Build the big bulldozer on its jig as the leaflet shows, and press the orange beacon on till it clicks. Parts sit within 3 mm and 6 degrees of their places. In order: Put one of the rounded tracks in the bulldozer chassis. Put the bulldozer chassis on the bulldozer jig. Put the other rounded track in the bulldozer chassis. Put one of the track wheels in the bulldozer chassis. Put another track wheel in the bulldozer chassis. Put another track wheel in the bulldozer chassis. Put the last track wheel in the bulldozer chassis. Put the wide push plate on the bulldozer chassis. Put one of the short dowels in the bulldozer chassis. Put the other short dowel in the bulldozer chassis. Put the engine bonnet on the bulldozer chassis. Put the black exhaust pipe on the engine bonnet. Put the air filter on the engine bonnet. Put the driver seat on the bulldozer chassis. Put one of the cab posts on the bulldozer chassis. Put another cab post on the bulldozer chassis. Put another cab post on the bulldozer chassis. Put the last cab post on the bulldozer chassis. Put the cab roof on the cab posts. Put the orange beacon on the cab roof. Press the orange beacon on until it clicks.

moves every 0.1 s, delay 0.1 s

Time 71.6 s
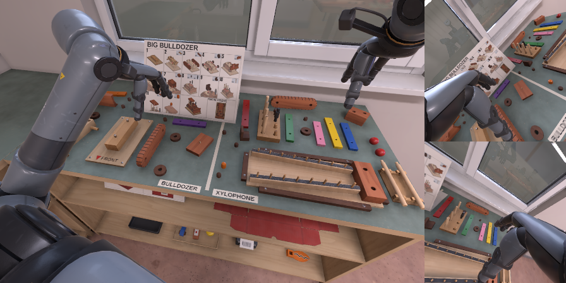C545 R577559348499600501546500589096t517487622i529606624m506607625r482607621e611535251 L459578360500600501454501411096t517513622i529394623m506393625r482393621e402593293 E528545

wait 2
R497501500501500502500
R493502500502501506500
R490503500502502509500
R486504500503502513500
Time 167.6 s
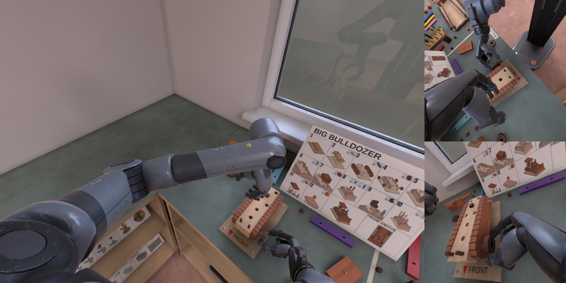C542 R544671316429550551570538560024t515517623i526569625m506545564r487542557e555625187 L527635344459583538438444555042t517483623i526424625m506424625r485424621e450595317 E524542

R493500506e501501505
R495500504
hold
Rt502509499
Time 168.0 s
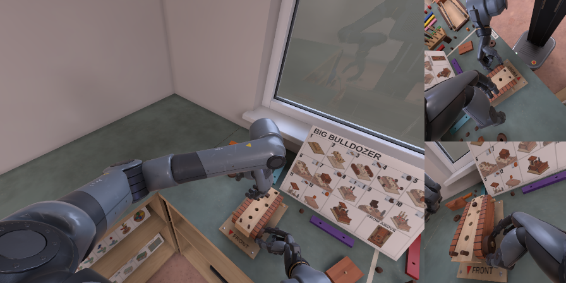C542 R542671317429550551570538560024t515517623i526569625m506545564r487542557e556626188 L527636344459583538438444555042t517483623i526424625m506424625r485424621e450595317 E524542

Rt502510499i499490498r500501500
Rt502508500i500492499 L500500500
hold
Rt502510499i499491498
Rt502511498i499489497r500500499
Rt501509499i499491498
Rt501503500i500497500r500499500
Rt500499500i500501500r500500501
Rt500498500i500502500
Rt500498500i500502500
Rt500497500i500503500
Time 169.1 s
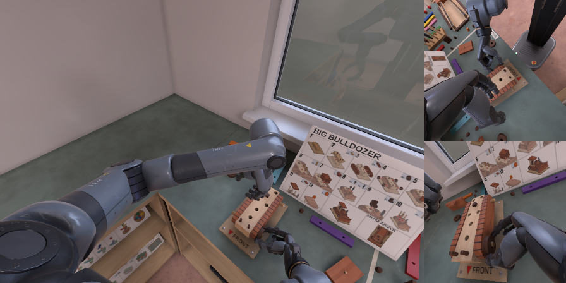C542 R542671317429550551570538560026t514515623i526571625m506545564r486543557e555626188 L527636344459583538438444555042t517483623i526424625m506424625r485424621e450595317 E524542

Rt501496500i501507500m500500502r500499501
Rt502498500i501508500m500499505r500499504
Rt502501500i501508500m500498507r500498506
Rt501503500m500499507r500498506
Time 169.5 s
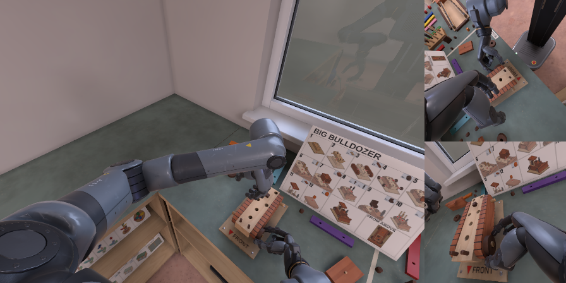C542 R542671317430550551570538560032t516512624i526577625m506544567r487542560e555626188 L527636344459583538438444555042t517483623i526424625m506424625r485424621e450595317 E524542

Rt501503500m500500506r500499505
Rt501503500i500500499r500500504
Rt501508499i499492499m500500501r500500501
Rt501513498i499486498m500500497r500500497
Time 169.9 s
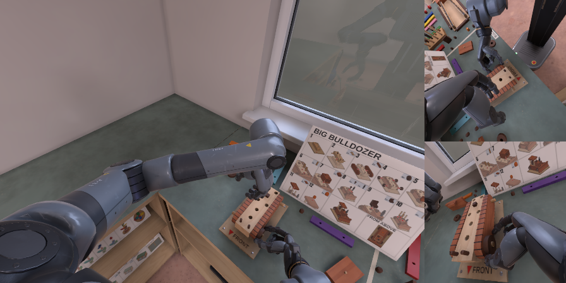C542 R542671317429550551570538560030t517515624i527580625m506544574r487540566e555626188 L527636344459583538438444555042t517483623i526424625m506424625r485424621e450595317 E524542

Rt501516498i499485498r500500497
Rt500498500i500504501m500500502r500500501
Rt501496501r500500503
Ri501508501
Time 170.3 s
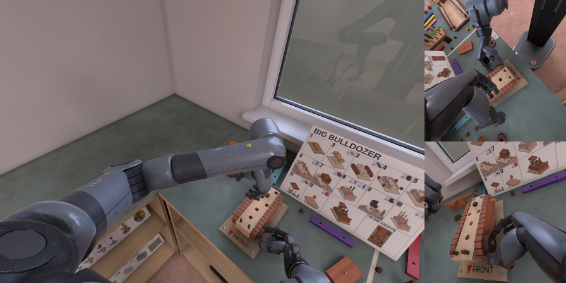C542 R542671317430550551570538560024t516518623i526573624m506544573r487540565e555626189 L527635344459583538438444555042t517483623i526424625m506424625r485424621e450595317 E524542

Rt501497501
Ri500502500
Rt501499500i500499500 Lt500503501i501496501m500504498r500501500
Ri500498500 Lt499512502i501486502m500517488r501514494
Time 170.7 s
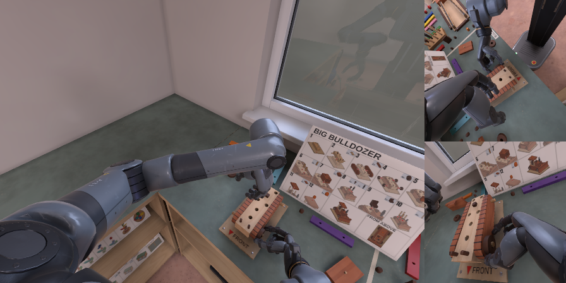C542 R542671317429550551570538560031t517514624i526579625m506544575r487540566e555626188 L527636344459583538438444555042t517483623i526424625m506424625r485424621e450595317 E524542

Lt500523500i502477500m500530469r502529478
Rt500501499 Lt500526498i502477498m500526459r502532459
Lt501519497i502484497m500515467r501521456
R500500500 Lm500502482r500508468
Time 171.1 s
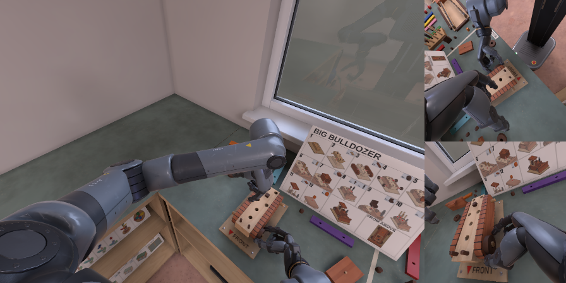C542 R542671317429550551570538561030t517514624i526578625m506544575r487540567e556626188 L527636344459583538438444555063t517507624i528400625m506455589r487456590e450595317 E524542

Rt500501500 Lm500501492
Lm500500495r500500494
R501500500t500497500i500503500 Lt500498500i500507501m500501497r500500498
R504499497t500496500 L499502504500500498500t500493501i499512501
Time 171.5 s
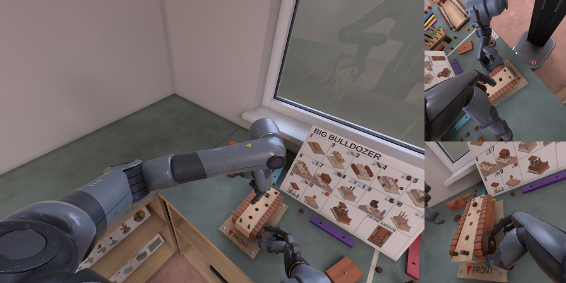C542 R542671317429550551570538560029t517515623i526578625m506544575r487540567e556626188 L527636344459583538438444555070t517512622i529395624m506456576r487460567e450595317 E524542

R507498494 L499504508499499496500t500489501i499515501
R508494492 L497507514499498493500t500486501i499512500
R508488492i500501500 L496511519499497491500t499486500i499510500
R507481493 L495514526499496488500t500494500i500505500
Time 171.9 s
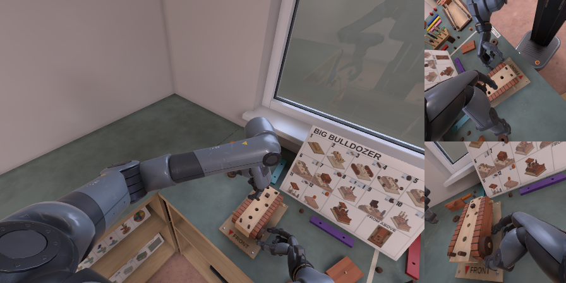C542 R545669315430550551570538560034t517511623i527580625m506544575r487540567e558624185 L526638348465586537433450554049t517499623i527412625m506456575r487460567e446596316 E524542

R506478495 L494517530500495485500t500493500i500504500
R504482496t500501500 L493519533500495483500t500492500i499507500m500500499r500500499
R502488497 L493519534501495483500t500497500i500501500m500500499r500500499
R501494499 L494519535502495483500t500495500i500505500
